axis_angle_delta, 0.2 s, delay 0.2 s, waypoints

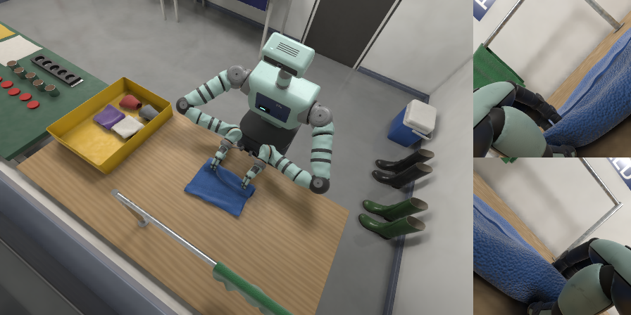R 467 -101 827, 56 -1 -83, 83 -1 56, 25, tips 13 21 105, 18 58 106, 4 57 105. L 469 79 827, 55 0 -84, -84 1 -55, 25, tips 13 -20 105, 18 -58 106, 3 -58 105. Base. Camera 928 199 1832, -49 -20 -85, -53 84 10

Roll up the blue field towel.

right position: 0.3 -0.1 -0.1; rotation: 0.02 1.00 0.00 4.9; gripper: 3.2; thumb: 0.0 -0.4 0.0; index: 0.0 0.4 0.0; middle: 0.0 0.5 0.0
left position: 0.7 0.1 0.0; rotation: -0.01 1.00 -0.01 4.5; gripper: 3.2; thumb: 0.0 0.4 0.0; index: 0.0 -0.4 0.0; middle: 0.0 -0.4 0.0
base: 0.0 0.0 0.0
